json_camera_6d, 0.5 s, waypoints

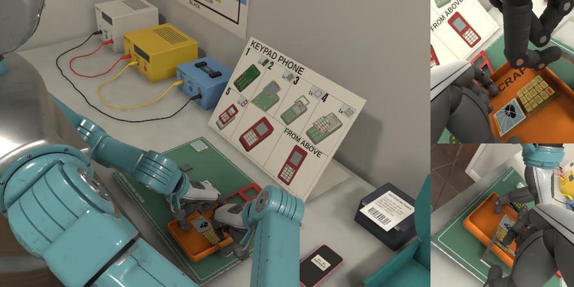R 28 218 907, -3 79 62, -59 -51 62, 22, tips 16 21 107, 17 71 108, 6 45 63. L -30 186 1004, -1 81 58, -80 34 -49, 46, tips 11 -7 116, 14 -92 116, 6 -43 74. Base. Camera 789, 4 -79 -62
{"right": {"position": [0.028, 0.218, 0.907], "rotation": [-0.804, 0.344, -0.485, -0.594, -0.511, 0.622], "gripper": 0.022, "thumb": [0.016, 0.021, 0.107], "index": [0.017, 0.071, 0.108], "middle": [0.006, 0.045, 0.063]}, "left": {"position": [-0.030, 0.186, 1.004], "rotation": [0.595, 0.475, -0.648, -0.804, 0.338, -0.490], "gripper": 0.046, "thumb": [0.011, -0.007, 0.116], "index": [0.014, -0.092, 0.116], "middle": [0.006, -0.043, 0.074]}, "base": [0.000, 0.000, 0.000]}

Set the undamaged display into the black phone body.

{"right": {"position": [0.028, 0.218, 0.907], "rotation": [-0.804, 0.342, -0.487, -0.594, -0.516, 0.617], "gripper": 0.007, "thumb": [0.017, 0.031, 0.104], "index": [0.018, 0.060, 0.104], "middle": [0.006, 0.045, 0.063]}, "left": {"position": [-0.033, 0.180, 0.999], "rotation": [0.594, 0.481, -0.644, -0.804, 0.341, -0.487], "gripper": 0.026, "thumb": [0.016, -0.020, 0.113], "index": [0.016, -0.074, 0.115], "middle": [0.006, -0.043, 0.072]}, "base": [-0.001, 0.000, 0.000]}
